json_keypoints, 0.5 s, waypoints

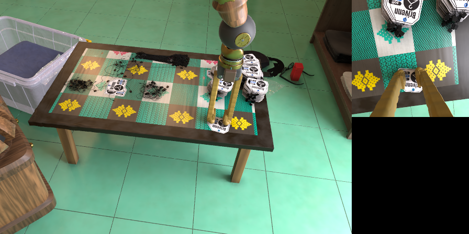R 827 -448 21, 0 0 -100, 70 -71 0, 27. Camera 237 -897 737, 47 53 -71, 78 -63 4
{"arm": {"points": [827.4, -447.9, 141.5, 811.1, -431.3, 21.5, 843.7, -464.6, 21.5]}}

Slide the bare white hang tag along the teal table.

{"arm": {"points": [794.4, -478.8, 137.0, 777.9, -462.2, 17.0, 810.5, -495.6, 17.0]}}
